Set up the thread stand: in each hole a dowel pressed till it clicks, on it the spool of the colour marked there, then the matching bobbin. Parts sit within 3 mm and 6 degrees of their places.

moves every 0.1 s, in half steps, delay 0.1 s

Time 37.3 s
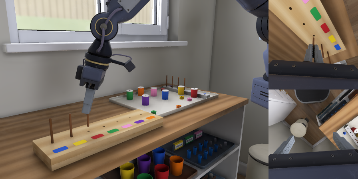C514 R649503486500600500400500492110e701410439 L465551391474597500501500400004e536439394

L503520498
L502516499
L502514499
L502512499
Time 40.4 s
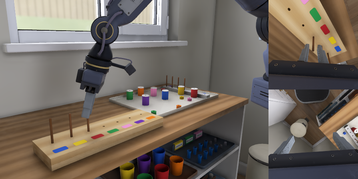C514 R649503486500600500400500492110e701410439 L465551391474597500501500400022e535440394

L534422544500516500500
L554444572500524500500
L567472590500530500500e542458514
L570490595500532500500
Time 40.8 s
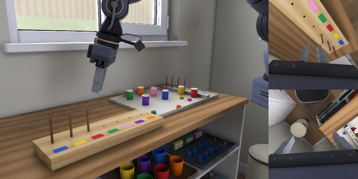C514 R649503486500600500400500492110e701410439 L473537403474597503488500401022e545429397

L570500595500534500500
L571504597502534499500
L573504595502534499500
L572504594500534500500
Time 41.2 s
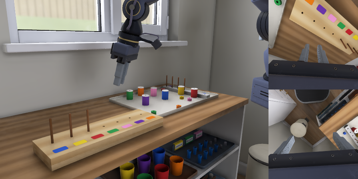C514 R649503486500600500400500492110e701410439 L487537423476597509465500406022e552423401

L573504595500534500500
L572504594500534500500
L572504594502534499500
L573504595502534499500
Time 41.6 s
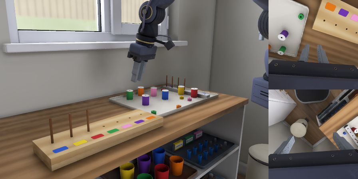C514 R649503486500600500400500492110e701410439 L502538443479597515442499418022e555421406

L572504591500532500500
L572504591500532500500
L574504594500534500500
L572502594502534499500e489514533
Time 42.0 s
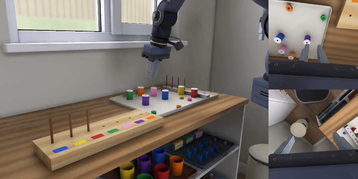C514 R649503486500600500400500492110e701410439 L517540463483597519425500434022e555421412

L572502594502534499500e488516535
L572504594500532500500e490518544
L574504594500532500500
L576504596500534500500
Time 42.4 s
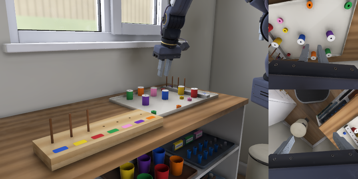C514 R649503486500600500400500492110e701410439 L531541483488597522411500454022e553424420

L573502593502534499500
L573502593503534500500
L572504591501534502500
L573504593500534500500
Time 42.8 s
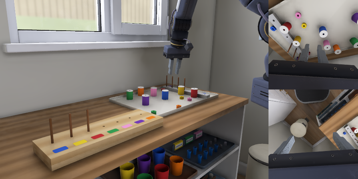C514 R649503486500600500400500492110e701410439 L547542504494597525403500478022e552429432

L569506586500532500500
L563508575502530499500
L553514561502524499500
L541516547500518500500
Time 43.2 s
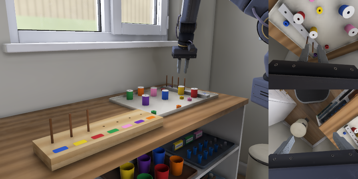C514 R649503487500600500400500492110e701410439 L560544521500597526400500500022e552436445

L526516530501510502500
L513512518503506500500
L506508508
L502504503500500500500
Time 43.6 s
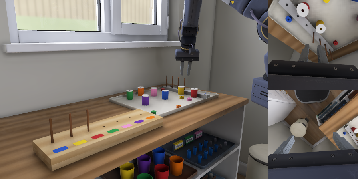C514 R649503486500600500400500492110e701410439 L565547527502597526400500508022e553441451

hold
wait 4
L500498497
hold
hold
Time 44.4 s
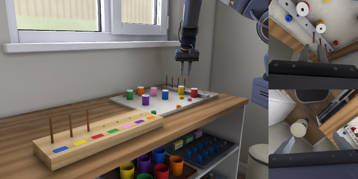C514 R649503486500600500400500492110e701410439 L565548528502597526400500507022e553442452

hold
L502524499e493518510
L502552499
L502564496
L502554499500500500478
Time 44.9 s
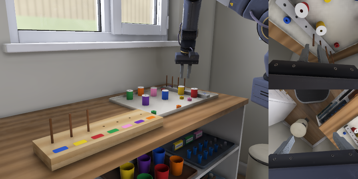C514 R649503486500600500400500492110e701410439 L565553528502597526400500507022e552445454

L502534499
L502514499
hold
hold
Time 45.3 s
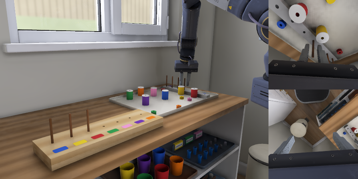C514 R649503486500600500400500492110e701410439 L564562528502597525400500507022e552450458

hold
hold
hold
hold
L500476497
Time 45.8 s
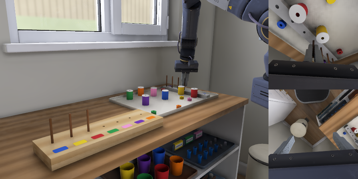C514 R649503486500600500400500492110e701410439 L565561528502597525400500507005e552450458

L500450497
L497422492500498500500
L490412483500494500500
L471422456500486500500
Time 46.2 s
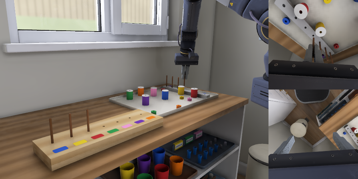C514 R649503486500600500400500492110e701410439 L564550527502597526400500506004e553444454

L452444429500476500500
L437470412500470500500
L434490407500466500500
L434500407500466500500e495472442
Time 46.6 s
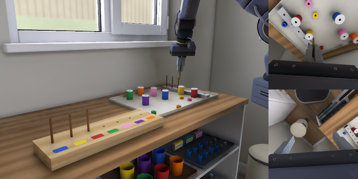C514 R649503486500600500400500492110e701410439 L553540512497597526401500488004e553432440

L434502407500468500500e495476445
L434504404500466500500e499478447
L434504404500466500500
L433504403498466501500
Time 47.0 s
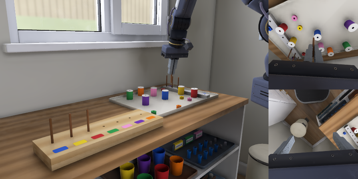C514 R649503486500600500400500492110e701410439 L537541490490596524408500461004e553426425

L436504406498468501500
L434504404500466500500
L432504404500466500500
L432502404500466500500
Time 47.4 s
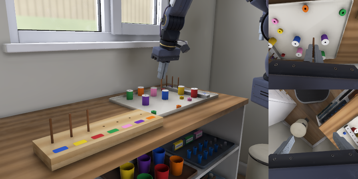C514 R649503486500600500400500492110e701410439 L525542473485597522418500443004e553423418

L434504404498466501500
L434504404498466501500
L434504404500468500500
L434502404500468500500
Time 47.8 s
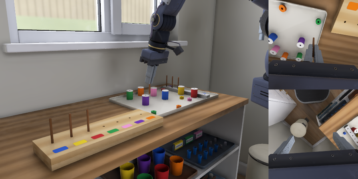C514 R649503486500600500400500492110e701410439 L511544453481597517435500424004e553422411

L434502404500466500500
L436504406500466500500
L436504406498468501500
L436504403498468501500
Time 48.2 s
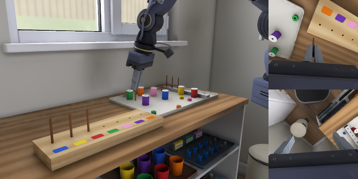C514 R649503486500600500400500492110e701410439 L497545433478597512455500411004e551424405

L436504403500466500500
L439504404500466500500e477522467
L445506412498470501500
L452510422500474503500
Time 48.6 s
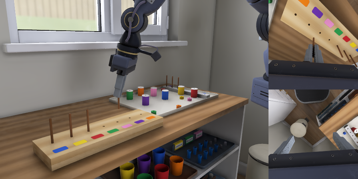C514 R649503486500600500400500492110e701410439 L483546413476597506477500403004e546427399

L462514436501478502500
L473516455500484500500
L480516472500490500500
L490512490
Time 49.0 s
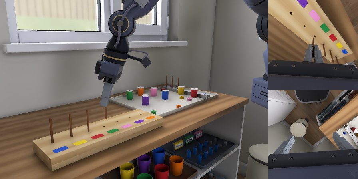C514 R649503486500600500400500492110e701410439 L476549401475597502491500400004e542432395

L495506493
hold
hold
L501498502
hold
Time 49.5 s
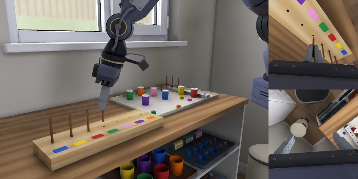C514 R649503486500600500400500492110e701410439 L474551400474597502492500400004e540434394

L502498499
hold
L502500499
L502508499
L503516498
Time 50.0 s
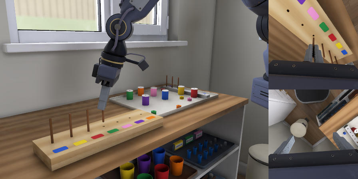C514 R649503486500600500400500492110e701410439 L474551400475597502492500400004e540434395

L503518498
L502518499
L502514499
L502512499
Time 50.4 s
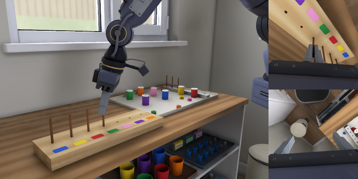C514 R649503486500600500400500492110e701410439 L475555400475597502492500400005e538437395

L502514499
hold
hold
L502498499
L502486499
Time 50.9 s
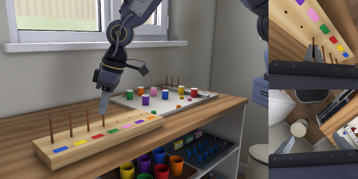C514 R650503486500600500400500492110e701410439 L475555400474597502492500400004e538437395

L502478499
L503476498
L503486498
L502492499
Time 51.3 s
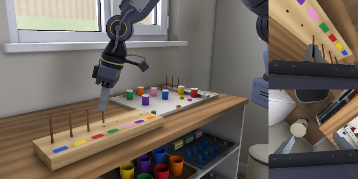C514 R649503486500600500400500492110e701410439 L475551400474597502492500400004e540435395

hold
hold
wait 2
L502508499
L503516500
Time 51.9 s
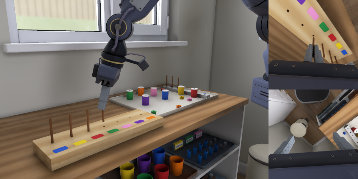C514 R649503486500600500400500492110e701410439 L474551400474597502492500400004e540434395

L502520499
L502516499
L502514499
L502512499
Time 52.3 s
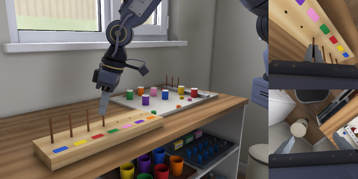C514 R649503486500600500400500492110e701410439 L475555400474597502492500400005e538437395

L502508499
hold
hold
L502512499
L502520499
